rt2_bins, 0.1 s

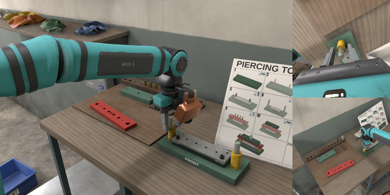R 611 -226 79, 0 0 -100, 84 -54 0, 40. Base. Camera -111 -486 572, 81 39 -45, 40 -91 -6

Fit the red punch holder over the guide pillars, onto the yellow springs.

0 132 140 134 128 128 130 161 128 128 128
